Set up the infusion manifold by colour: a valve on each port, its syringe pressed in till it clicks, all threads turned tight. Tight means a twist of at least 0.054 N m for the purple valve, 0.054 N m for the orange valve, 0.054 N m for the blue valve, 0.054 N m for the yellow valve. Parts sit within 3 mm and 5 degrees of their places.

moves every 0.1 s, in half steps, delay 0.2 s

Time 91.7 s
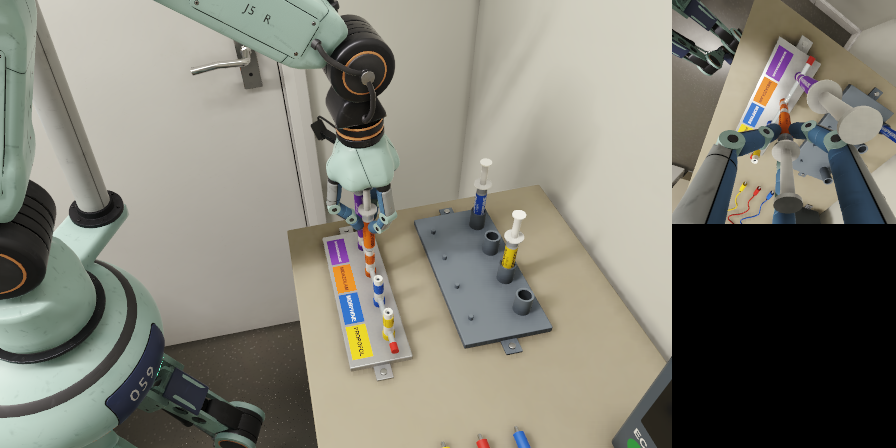C544 R502629383501600501599499516010t500488646i513507646m489507646e431518364

R500536500t500520488i475485483m524486483
R500538500
R501538498t500519489
R501538498i476485484
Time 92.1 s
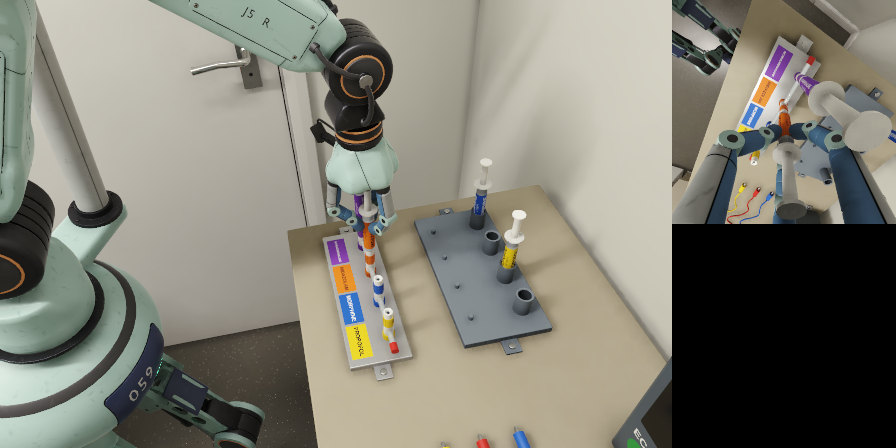C544 R502630383502600501599498516010t500489645i512508645m489507645e432519364

R500538500
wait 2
R500530500
R500520500
R500510500
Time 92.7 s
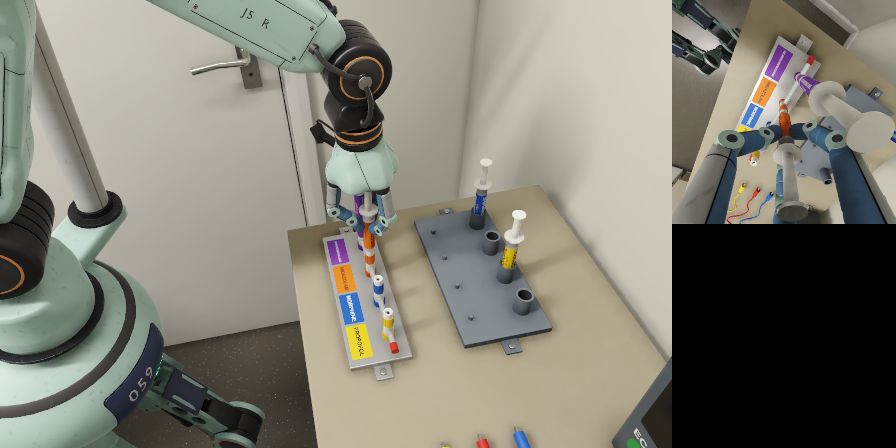C544 R502630383502600501599498516010t500489644i512508645m489507644e432519364

R501502498
R501496498
R500494500
R502494501t500517491i478487486m521487486
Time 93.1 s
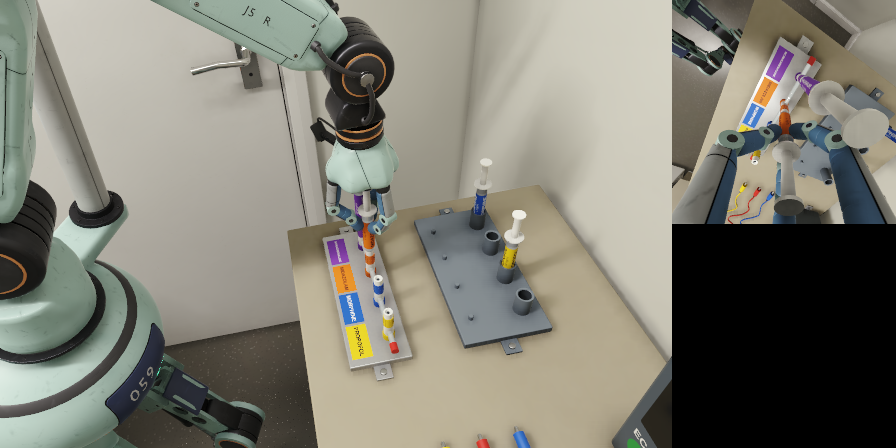C544 R502630383501600501599499516010t500489645i512508645m489507645e431518364

Rt500519489i476486484m523487484
Rt500520488i475486483m524486483
hold
Rt500516492i481489488m519489488
R498498499t500505498i493496497m507496497
Rt500499500i501500500m499501500
Rt500497500i503502500m497502500
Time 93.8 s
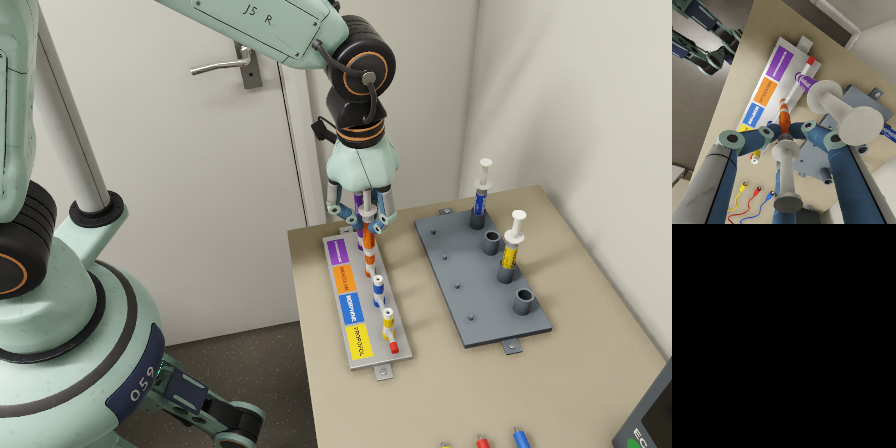C544 R502629383501600501599499516010t500488646i512507646m489507646e431518364

R501496498t500495499i504502499m496502499
R501482498t500487500i510506500m490506500
R500466500t500489500m492505500
R499440502i505503501m494503501
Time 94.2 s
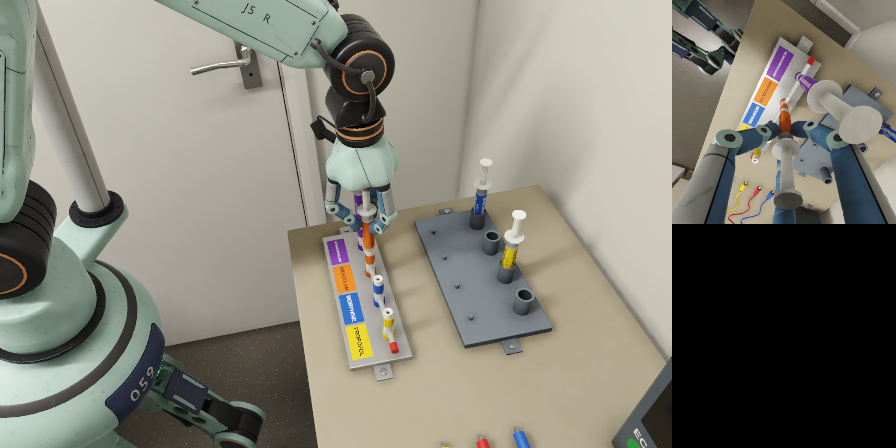C544 R502629383501600501599499516017t500485646i516509646m486508646e431518364

R499418502t500498500
R503414503
R512428508
R533456522
